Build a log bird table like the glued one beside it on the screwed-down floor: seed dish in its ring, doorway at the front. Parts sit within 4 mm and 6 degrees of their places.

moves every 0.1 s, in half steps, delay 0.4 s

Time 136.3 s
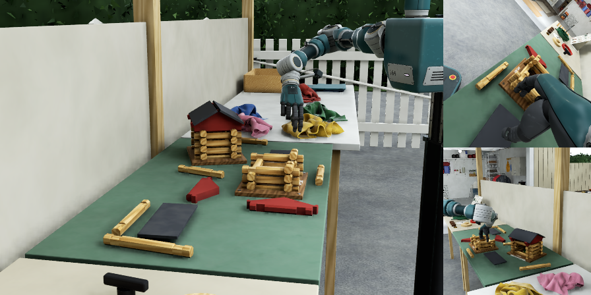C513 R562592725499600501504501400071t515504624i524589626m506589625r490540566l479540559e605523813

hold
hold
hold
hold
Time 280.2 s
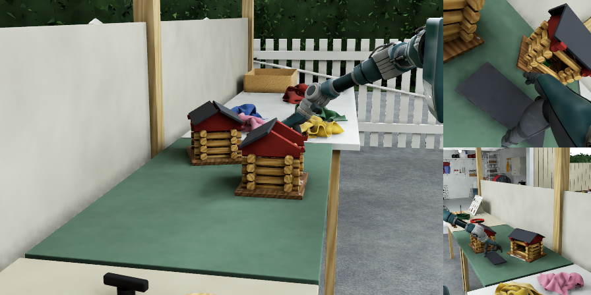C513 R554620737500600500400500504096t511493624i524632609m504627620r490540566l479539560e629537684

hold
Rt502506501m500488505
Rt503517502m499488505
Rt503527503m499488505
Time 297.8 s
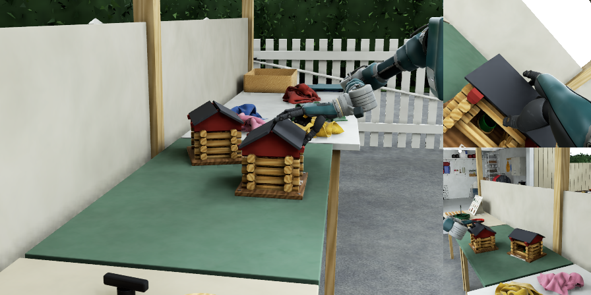C513 R555588664448584512415448498094t519521627i525633608m497626621r490540566l479539560e619561741

Rt499482498
Rt497473497
Rt497475496m500500499
Rt497479495
Rt497481493
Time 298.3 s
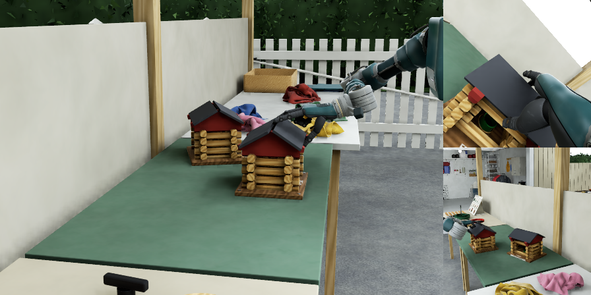C513 R555588664448584512415448498096t519512626i525633608m497626622r490540566l479539560e619561741

Rt498485494
hold
hold
R509486495
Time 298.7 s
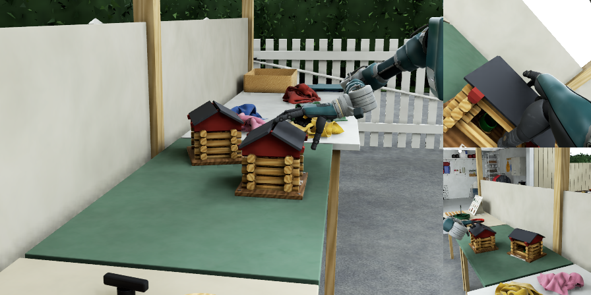C513 R555588664448584512415448498096t515482621i525633608m497626621r490540566l479539560e619561741

R518470493
R528446490t500499499e486482502
R535428495499500498500t500505502e483474504
R527426529498500491500t501509504e507454533
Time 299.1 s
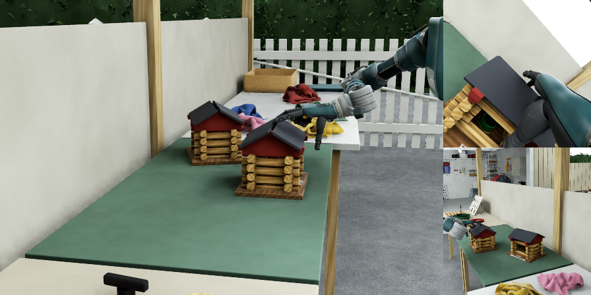C513 R556588664448584512415448498096t514476618i525633608m497626621r490540566l479539560e619561741

R515438571496500480500t501510504e542434569
R506454604494498471500t500507503e581416594
R507470617492498462500t500505502e604408596
R508478621491498458500
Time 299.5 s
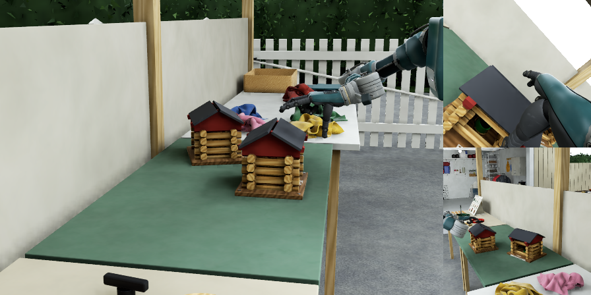C513 R562575664450586511414450499096t514479619i525633608m497626621r490540566l479539560e617556743

R507480620491498458500
R505482621491498461500
R505484615490500464500
R506486594491500474500
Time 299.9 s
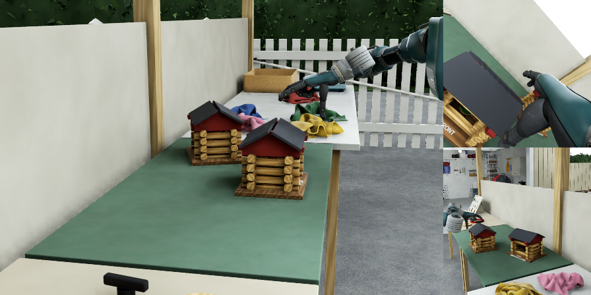C513 R564569688472596507404472499096t515487623i525633608m497626621r490540566l479539560e635539761

R506490566494500484500
R504496533
R503498510500500497500
hold
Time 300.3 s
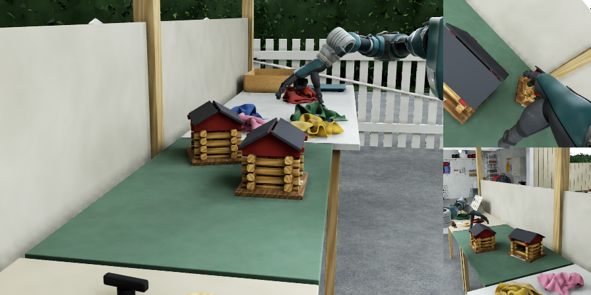C513 R565566710496600500400496499096t515488623i525633608m497626621r490540566l479539560e653528767

hold
hold
hold
hold
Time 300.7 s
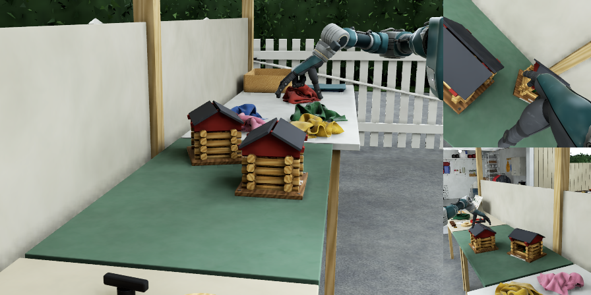C513 R566565715500600499400500498096t515488623i525633608m497626621r490540566l479539560e656527768

hold
hold
hold
hold
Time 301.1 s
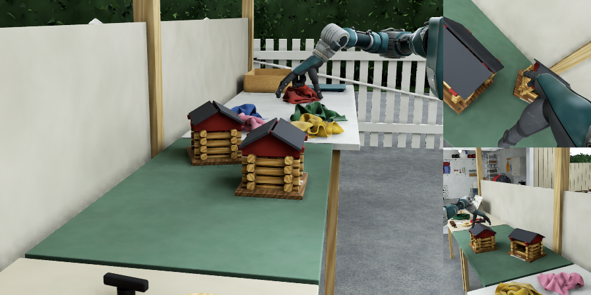C513 R566566715500600500400500499096t515488623i525633608m497626621r490540566l479539560e656527768

hold
hold
hold
hold
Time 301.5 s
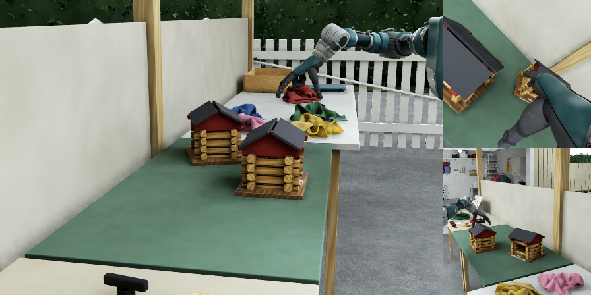C513 R566566715500600500400500499096t515488623i525633608m497626621r490540566l479539560e656527768

done
